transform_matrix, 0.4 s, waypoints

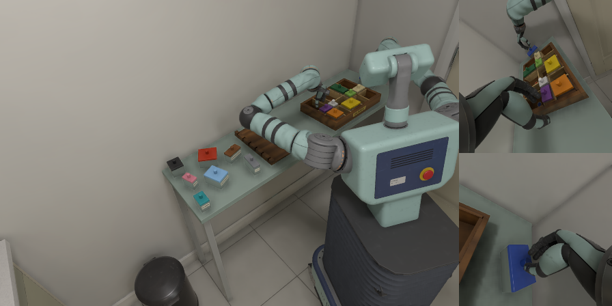R 744 -328 82, 0 0 -100, 99 -12 0, 15, tips 12 26 105, 20 53 105, 5 53 105. L 505 57 142, 0 0 -100, -69 72 0, 36, tips 12 -15 104, 20 -64 105, 6 -64 106. Base. Camera -584 588 978, 73 -6 -68, -20 -97 -13
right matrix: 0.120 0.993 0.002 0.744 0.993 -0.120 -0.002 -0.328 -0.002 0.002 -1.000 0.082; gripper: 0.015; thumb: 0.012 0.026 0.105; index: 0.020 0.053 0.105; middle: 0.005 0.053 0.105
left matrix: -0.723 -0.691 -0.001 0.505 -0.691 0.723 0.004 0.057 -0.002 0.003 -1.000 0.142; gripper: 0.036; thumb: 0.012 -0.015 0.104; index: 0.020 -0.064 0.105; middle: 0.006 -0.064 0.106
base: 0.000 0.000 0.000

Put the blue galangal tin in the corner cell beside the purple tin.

right matrix: 0.120 0.993 0.004 0.744 0.993 -0.120 -0.003 -0.328 -0.002 0.004 -1.000 0.068; gripper: 0.008; thumb: 0.013 0.031 0.103; index: 0.020 0.049 0.105; middle: 0.005 0.049 0.105
